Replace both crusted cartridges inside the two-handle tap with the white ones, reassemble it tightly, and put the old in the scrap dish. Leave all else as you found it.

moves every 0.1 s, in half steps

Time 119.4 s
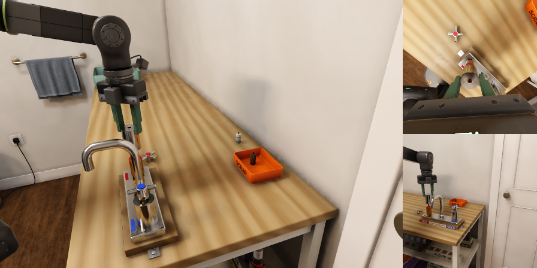C527 R449571395500600500593500464042e364478379

hold
hold
hold
R498514501
R498532501
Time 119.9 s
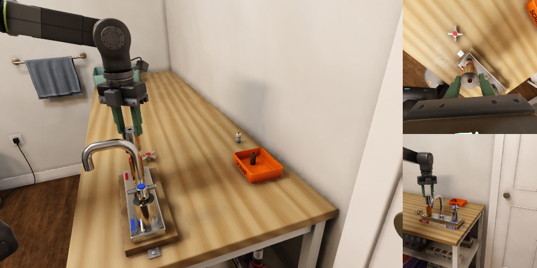C527 R449573396500600500593500464042e364478379

R498558501
R499574498
R499568498
R497550500
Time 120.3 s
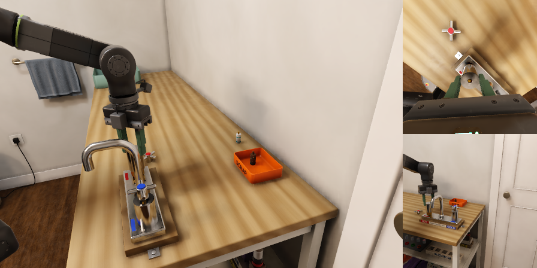C527 R449588395500600500593500464042e370481381

R496532501
R497520500
R497510500
hold
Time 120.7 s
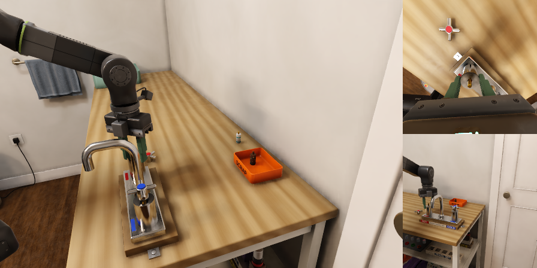C527 R449592396500600500593500464042e372482382

hold
R497500500500500500514
hold
hold
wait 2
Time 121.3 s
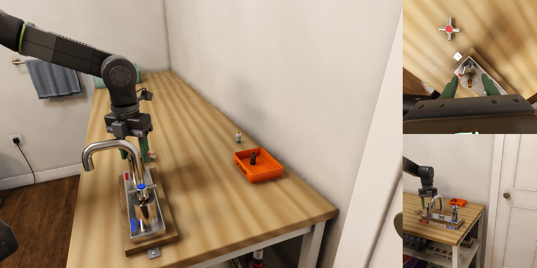C527 R449592396500600500593500464056e372482382

hold
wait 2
R497480500500500500494
R497460500
R497444500
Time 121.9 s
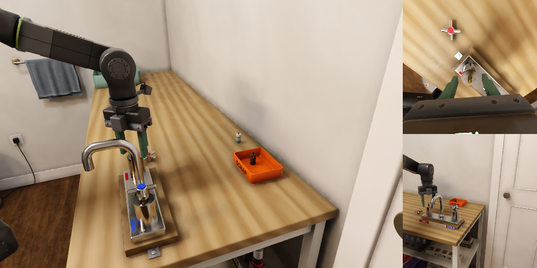C527 R449586395500600500593500464055e370481381

R497438503500496500500
R499450511500492500500
R498470520500490500500
R498494533500488500500
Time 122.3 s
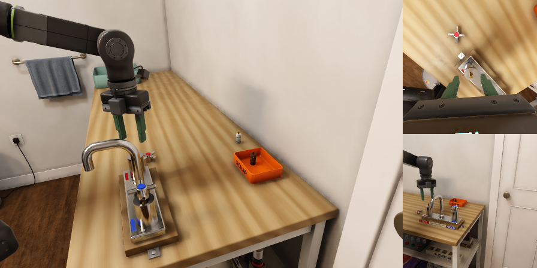C527 R449578399500600500595500470050e367480381

R497512544500482500500
R497534557500472500500
R498550567500462500500
R499560571500456500500
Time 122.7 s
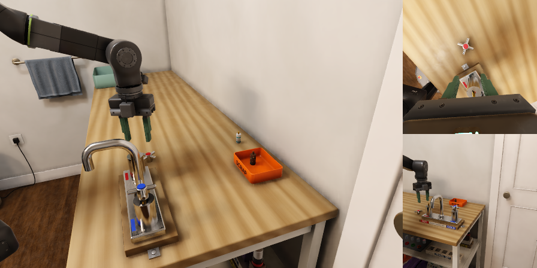C527 R449586412500600500600500493050e370482387

R499564571500456500500
R499564568500460500500
R499560561502466499500
R497550544502476499500
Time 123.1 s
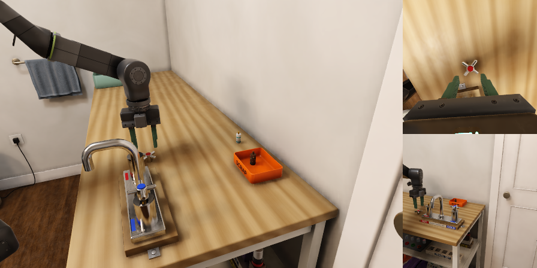C527 R449600426500600500598500521050e377489397

R496534524500486500500
R498516510
hold
hold
hold
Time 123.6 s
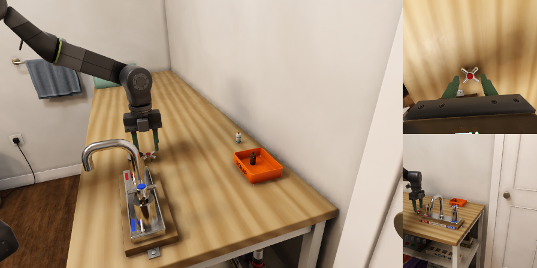C527 R449604428500600499597500525050e379491400

R499516498
R499534498502500499500
R500538500
R499532498
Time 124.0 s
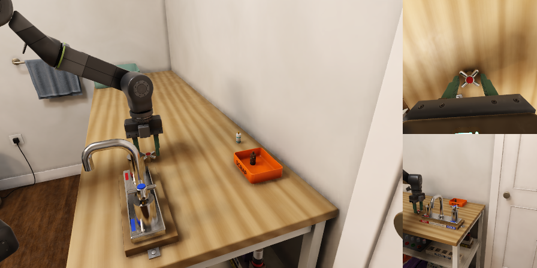C527 R449609428500600500597500526050e381493401

R496518498
R497504500
hold
R497498500500500500460
R497498500500500500460
R499498498500500500460
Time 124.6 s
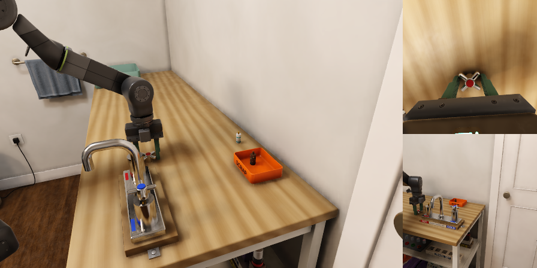C527 R449612428500600500597500525050e382494402

hold
hold
R497498500500500500467
hold
hold
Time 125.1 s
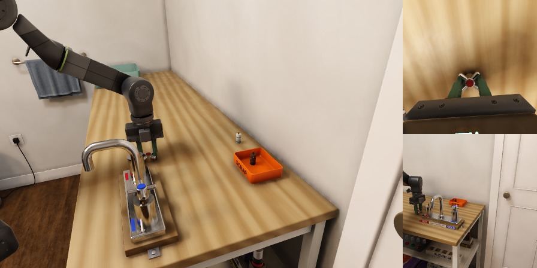C527 R449612428500600500597500525032e382494402

hold
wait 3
R497476500500496500500
R497450500500490500500
R499426498500480500500
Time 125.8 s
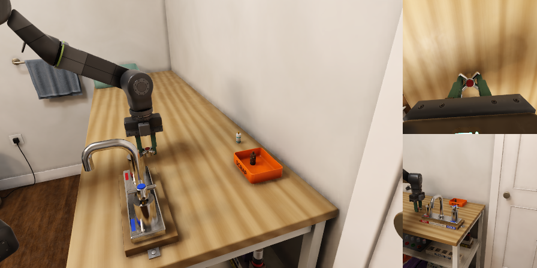C527 R449605428500600500595500531032e380492401

R497414497500470500500
R498414491500466500500
R497426484500466500500
R497438474500466500500
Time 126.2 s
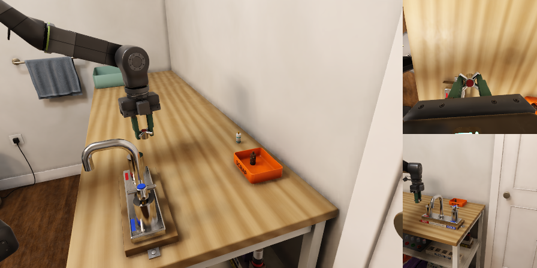C527 R449588425500600500584500554032e374487395

R496446464500466500500
R497454453500466500500
R497462443500464500500
R497472430500462500500
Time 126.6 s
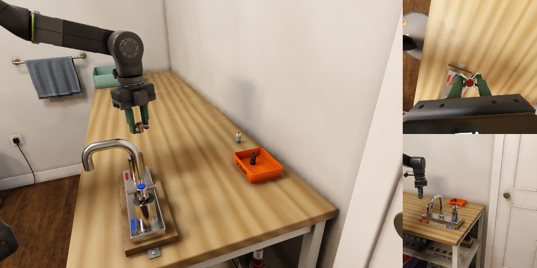C527 R449579414500600501567500574032e369482389

R496478420499460498500
R495488419499464498500
R496498426500472500500
R498512447498480501500
